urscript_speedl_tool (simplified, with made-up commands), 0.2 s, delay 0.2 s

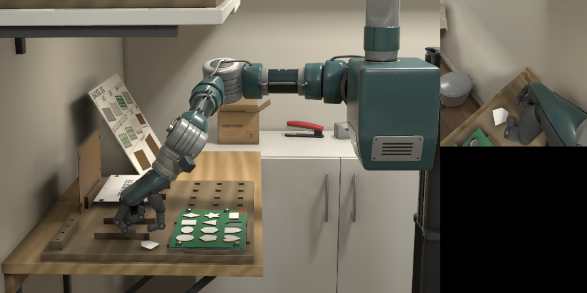R -171 528 1460, 0 100 1, -97 0 -24, 14, tips 17 26 105, 18 64 106, 7 45 63, -10 41 57, -21 41 52. Base. Camera 571, 0 23 97, 100 1 0

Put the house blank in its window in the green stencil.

speedl(in_tool([-0.076, -0.173, -0.006, 0.00, 0.02, 0.86]), a=5)
rq_move(212)
set_thumb([0.000, 0.000, 0.000])
set_index([0.000, 0.000, 0.000])
set_middle([0.000, 0.000, 0.000])
set_ring([0.000, 0.000, 0.000])
set_little([0.000, 0.000, 0.000])
set_base([0.000, 0.000, 0.00])
